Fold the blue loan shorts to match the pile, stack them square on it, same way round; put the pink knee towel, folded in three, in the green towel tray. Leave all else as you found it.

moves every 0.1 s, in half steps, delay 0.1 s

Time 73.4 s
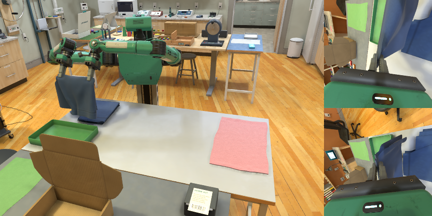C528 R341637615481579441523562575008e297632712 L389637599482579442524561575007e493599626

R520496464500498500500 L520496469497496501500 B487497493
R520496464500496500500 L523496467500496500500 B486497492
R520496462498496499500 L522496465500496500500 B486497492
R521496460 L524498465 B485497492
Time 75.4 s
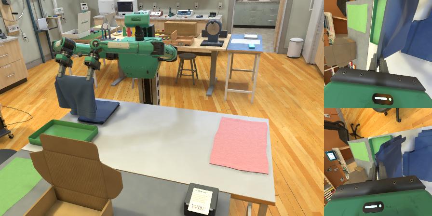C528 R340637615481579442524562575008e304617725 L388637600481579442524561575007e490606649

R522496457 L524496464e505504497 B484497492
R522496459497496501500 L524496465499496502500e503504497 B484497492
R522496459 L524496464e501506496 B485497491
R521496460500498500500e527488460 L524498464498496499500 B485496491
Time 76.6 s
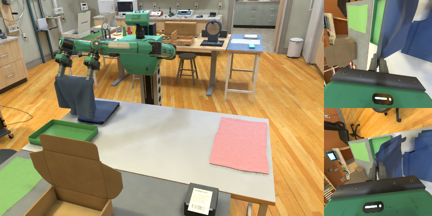C528 R339637616481579442524561575008e315613732 L387637600481579441525562575007e486609664

R515496473497498501500 L517496478 B490498495
R514496477 L515498478498496499500 B491498495
R511496478500498500500 L512498481 B492498495
R510498480500498500500 L512498483 B493498496
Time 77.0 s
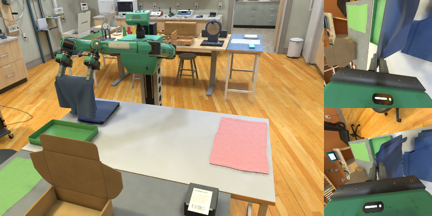C528 R339637616480579441524562575008e319613734 L387637600481579441525562575007e484610668

R510496482 L513496485 B493499497
R511496485 L512496487499498502500 B494499497
R510496488499498502500 L512496489 B495499497
R507496490 L509496492 B496499497
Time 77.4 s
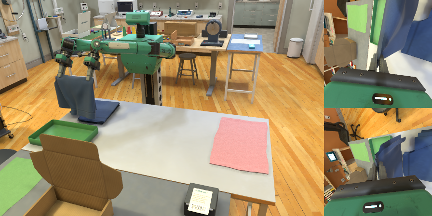C528 R339637616480579441524562575008e321613735 L388637600481579441525562575007e483610670

R505498491 L506498494 B496499498
R506496495 L506496495 B497499499
R505496497 L507496498 B498500499
R504496499
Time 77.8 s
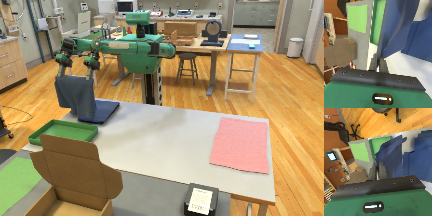C528 R339637616480579441524562575008e323613736 L387637600481579441525562575007e482611671

L504498499
hold
hold
hold
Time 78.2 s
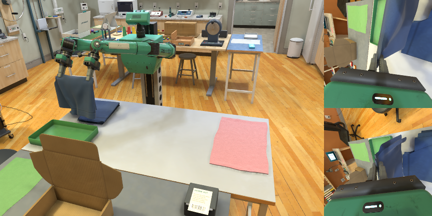C528 R339637616480579441524562575008e323613736 L387637600481579441525562575007e482611672

hold
hold
hold
hold
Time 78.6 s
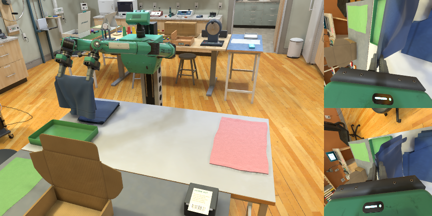C528 R339637616480579441524562575008e323613736 L387637600481579441525562575007e482611672

hold
hold
hold
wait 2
R508508501 L508508502
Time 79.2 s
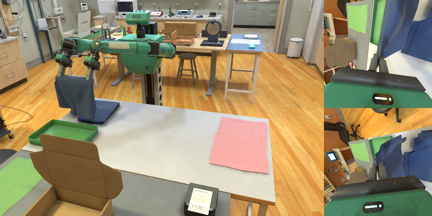C528 R339637616480579441524562575008e323613736 L387637600481579441525562575007e482611672

R512520495497498501500 L515518500497498501500
R515528492496496501500 L519526500497496501500
R516530495496496501500 L518530502497496501500
R513534498496496501500 L515534505496496501500
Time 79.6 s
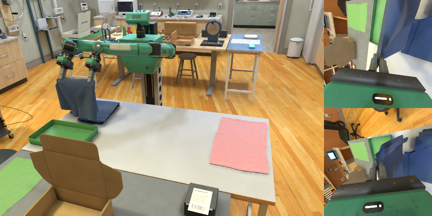C528 R341641615481578440523563574008e323616735 L390641600481578440524563574007e485613670

R510538501496496499500 L514536509495494503500
R508540507496496501500 L510540514495496503500
R506540514495498503500 L509544519
R509542524493500502500 L509544526496500501500e517516493
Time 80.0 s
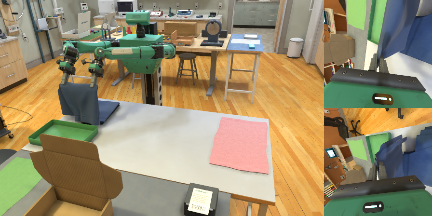C528 R343650615482576438521565573008e320620736 L392650601482576437520565573007e490616668

R511542533494500500500 L509542530493500502500e519510493
R512542535496500501500 L511540533493500502500
R510538535495500503500 L510538535495500503500
R510536535495500503500 L513538533
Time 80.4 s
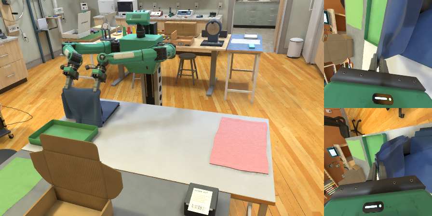C528 R344660621482573434520568571008e315625741 L393660607482573434520568570007e495619666

R512534535496500501500 L512536535496500501500
R510532535496500501500 L510532535496500501500
R510528535496500501500 L510528535496500501500
R511524533496500501500 L511524533
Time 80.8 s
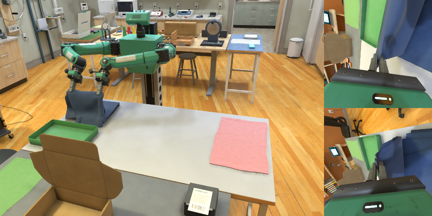C528 R346668628481571432519571568008e311629746 L395668614481571432519571568007e499622665

R511520531496500501500 L511522531497500501500
R509516526e492504512 L511518526497500501500
R508512521497500501500 L508514521497500501500
R506504514 L506506514
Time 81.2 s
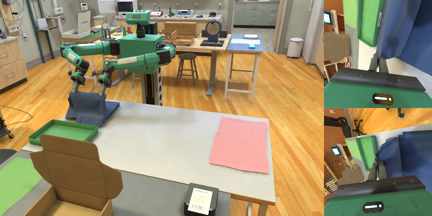C528 R348673634481569430519573566008e308631751 L397673620481569430518572566007e501624664

hold
hold
hold
hold
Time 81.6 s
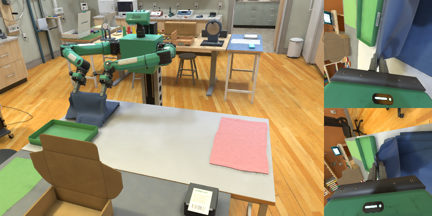C528 R348674636480568430519573566008e307631752 L398674622480569430518573566007e502624664

hold
R503498499
hold
hold
hold
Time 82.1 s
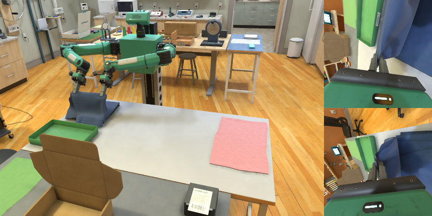C528 R348674635480568430519573566008e307631751 L398674622480569430518573566007e501624664

R505502512 L503504509497500501500
R506510521497500501500 L507510517e500502500
R507516525 L509516524496500501500e504504499
R508518528496500501500 L508518528e503508499
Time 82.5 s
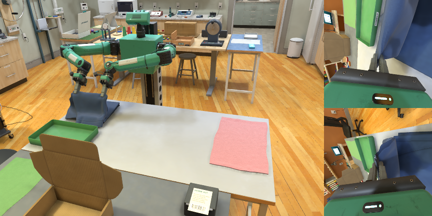C528 R349676638480568429518574565008e307632753 L398676624480568429518574565007e502624664

R511522533496500501500 L509524530496500501500e505512497
R512526535495500503500 L511526533496500501500e505512497
R511526537495500503500 L511528537496500501500
R511528539496500501500 L513530538496500501500
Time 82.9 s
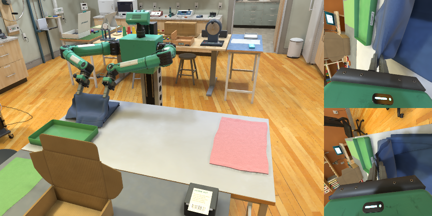C528 R351682645479565427517576563008e304635756 L400682631479565427518576563007e503626664

R511530539496500501500 L513530540495500503500
R511530539495500503500 L511530537495500503500
R513530538495500503500 L511530537493500502500
R511528537493500502500 L513530538493500502500
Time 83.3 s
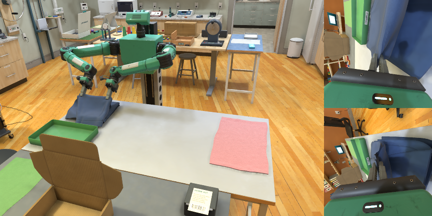C528 R353689653479562425517578560007e302640761 L402689639479562424517579560007e503630663

R512526535493500502500 L512530535493500502500
R512526535493500502500e496516511 L510528535e492512499
R509524530 L511526533496500501500
R508522528496500501500 L510520528493500502500
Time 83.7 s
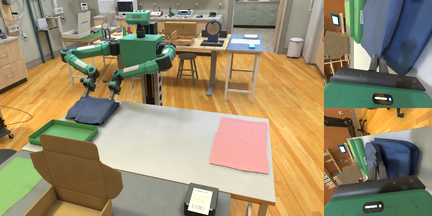C528 R355695661478558422515581556007e300644765 L404696646478558422516581556007e501633663

R509520524496500501500 L509520524
R509514519496500501500 L507516519497500501500
R507506513 L505508512
hold
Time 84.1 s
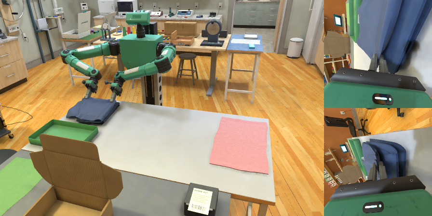C528 R356699665478556420515583554008e300647767 L405700651477556420515583553007e500637663

R501498503
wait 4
R503498505 L503498505
R503500509 L505500510
R505502512502500501500 L506502514503500499500
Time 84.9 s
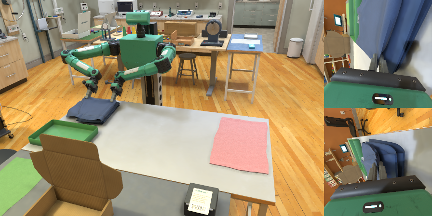C528 R356700665478556420515583554008e299648768 L405700651477556420515583553007e500637663

R507502513 L506502514
R507502513502500501500 L506500514
R506502514 L506500514503500499500
R505500512503500499500 L504500514
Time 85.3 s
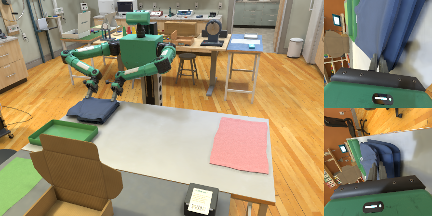C528 R357701668478557421515582555008e299648769 L406701654477557421516582554007e499638663

R505500510 L503500511
hold
L503498503
hold
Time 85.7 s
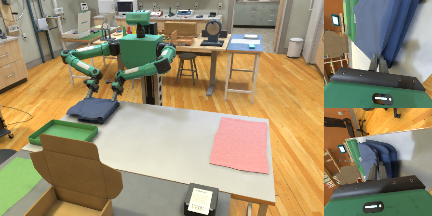C528 R357701670478558422516581556008e299648769 L407701656478558421516582555007e499638663

hold
R501494498500500500506 L501496496502498501507
R500488494502500501526 L500492494502498501527
R500484494 L501488492502500501500
R501484496 L503492499504500499500
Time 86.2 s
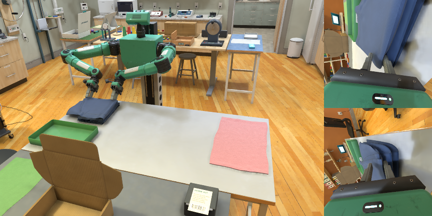C528 R357700669478559422516581556034e299648769 L406700655478558421515581556033e499637663

R505484510503500499500 L506486508504500499500
R509482524504500499500 L509482524504500499500e504486499
R511478537507502498500 L513480538507500498500e502484501
R511476543509502499500e496480513 L513478544509500499500e499486502
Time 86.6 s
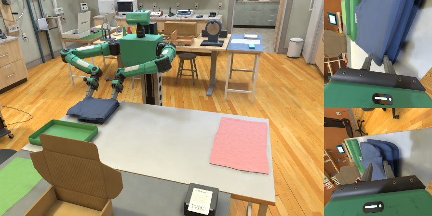C528 R358697672478561424516579559034e299646770 L407697658479561424516579559034e500635663

R511474533511500499500e496474507 L509474532509500497500
R507468517511500497500 L505466516511500497500
R504464508514500496500 L505462506514500496500
R503456503516500497500 L503456503516500495500
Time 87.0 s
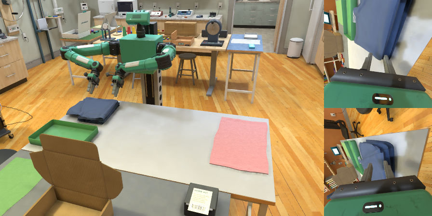C528 R360691678479567429518574565034e298641772 L409691664480568429518574565034e501631663

R501452503518500495500 L503450503518500495500
R501448503518500495500 L503448503518500497500
R503450503518500495500 L502448501516500497500
R503452499516500497503 L503452499516500495503
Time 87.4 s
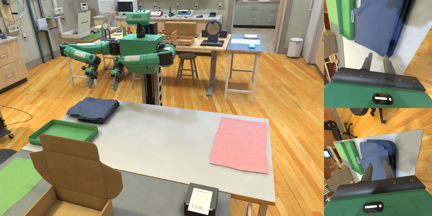C528 R360680678482577438521564574034e298634772 L409680664482577439520564574034e504626663

R501454496516500497500e509468484 L501454496514500494500
R501454492516500497500e510468482 L501456492514498496500
R499456489514500496500e510474482 L498458487513500498500
R499458485512500495500 L497458482513500498500
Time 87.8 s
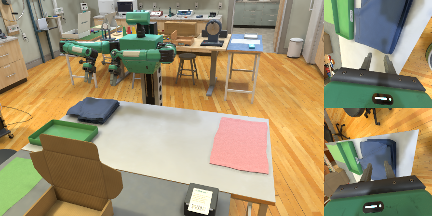C528 R359670677485584448523554581037e300627769 L409671663486584448522554581037e506621664

R495460482511500497500 L498460480511500497500
R496464480513500498500 L498462480511500497503
R496466480511500497503 L498468480511500497500
R498468480509500499500 L498470480509500497500
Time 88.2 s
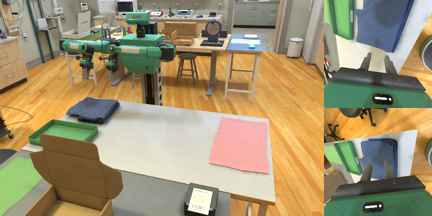C528 R358662672488589456524545586037e302623765 L407662658487589457524545586040e506618665

R497472482509502499500 L497472482508500496500
R497476484509502499500 L497474484507500498500
R498480487507500498500 L498480487506500500500
R501484490 L501484490504500499500
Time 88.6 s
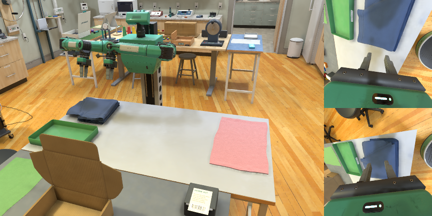C528 R357657668489592463525539589040e305620760 L406657654489592463525539589040e505617665

R502490494502500501500 L502490494
hold
hold
R501498503
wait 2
